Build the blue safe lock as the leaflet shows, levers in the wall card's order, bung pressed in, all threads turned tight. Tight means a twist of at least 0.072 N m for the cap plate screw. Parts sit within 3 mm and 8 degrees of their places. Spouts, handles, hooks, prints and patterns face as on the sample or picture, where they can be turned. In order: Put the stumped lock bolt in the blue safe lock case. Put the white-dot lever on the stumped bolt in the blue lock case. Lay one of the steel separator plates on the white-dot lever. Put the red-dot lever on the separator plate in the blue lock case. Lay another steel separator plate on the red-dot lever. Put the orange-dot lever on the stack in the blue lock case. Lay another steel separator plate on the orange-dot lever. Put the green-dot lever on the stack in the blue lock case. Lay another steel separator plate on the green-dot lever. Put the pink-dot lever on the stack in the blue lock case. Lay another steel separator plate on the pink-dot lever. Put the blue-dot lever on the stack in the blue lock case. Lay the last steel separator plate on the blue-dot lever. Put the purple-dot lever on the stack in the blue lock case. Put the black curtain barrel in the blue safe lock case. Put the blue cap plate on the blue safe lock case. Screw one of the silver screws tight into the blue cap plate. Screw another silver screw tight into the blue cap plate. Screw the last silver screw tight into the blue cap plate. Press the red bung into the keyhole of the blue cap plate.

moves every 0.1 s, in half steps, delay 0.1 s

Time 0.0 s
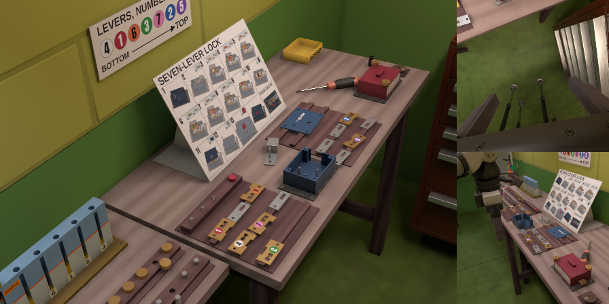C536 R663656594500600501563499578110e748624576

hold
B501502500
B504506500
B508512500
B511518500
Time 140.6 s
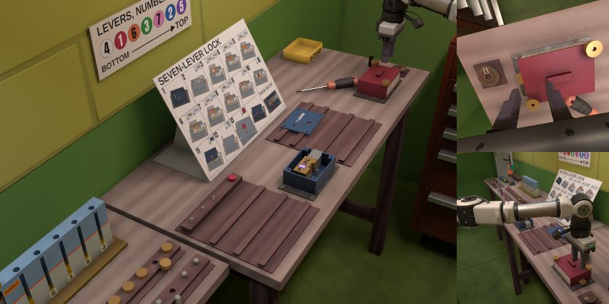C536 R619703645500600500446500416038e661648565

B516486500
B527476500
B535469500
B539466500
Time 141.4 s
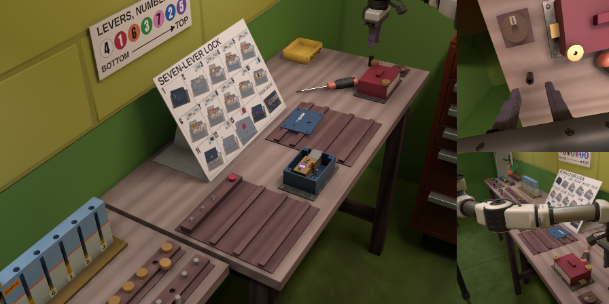C536 R613704675500600500446500416038e656648595

hold
hold
hold
hold
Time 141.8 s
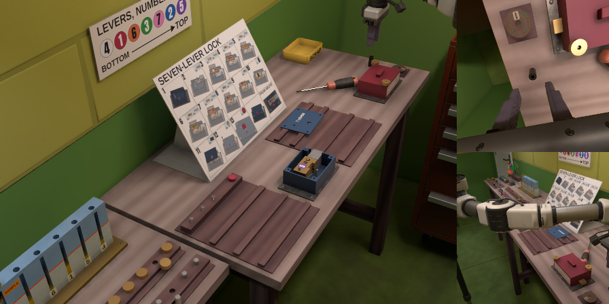C536 R613703675500600500446500416038e656648595

hold
hold
R502516496
R504536495
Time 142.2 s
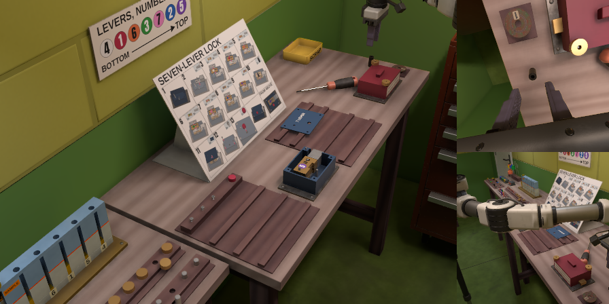C536 R613704675500600500446500416038e657648595

R504548495
R503550498
R501550497
R499546498
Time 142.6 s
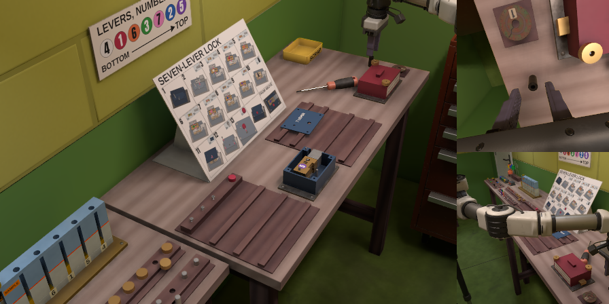C536 R614715674500600500446500416038e658653595

R500532500
R500520500
hold
R500502500
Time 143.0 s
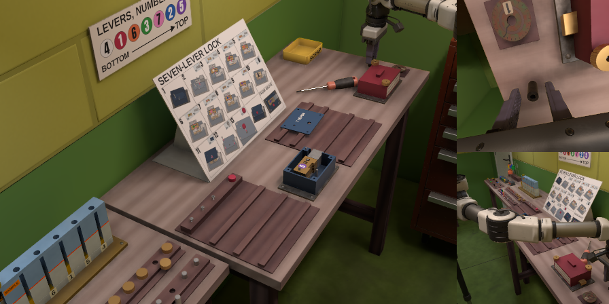C536 R614720674500600500446500416038e658656595

hold
hold
R500500500500500500462
hold
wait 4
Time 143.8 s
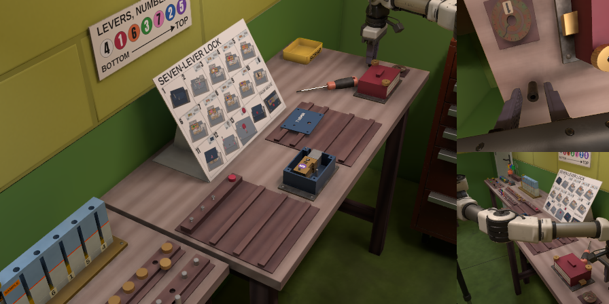C536 R614720674500600500446500416027e658656595

hold
hold
hold
hold
R500482500
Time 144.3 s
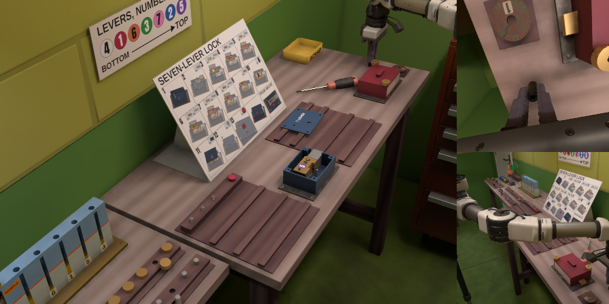C536 R614720674500600500446500416014e658656595

R500460500
R500432500
R499412498
R493402483
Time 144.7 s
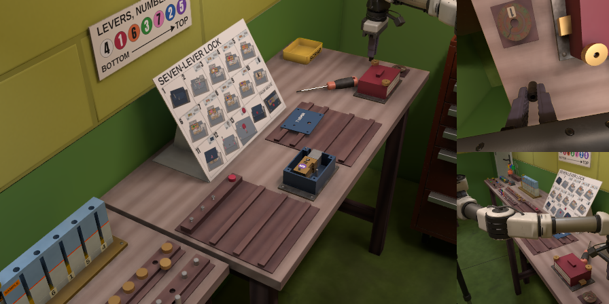C536 R614710674500600500446500416014e659649595

R484406462
R472432434
R460462413
R457484401
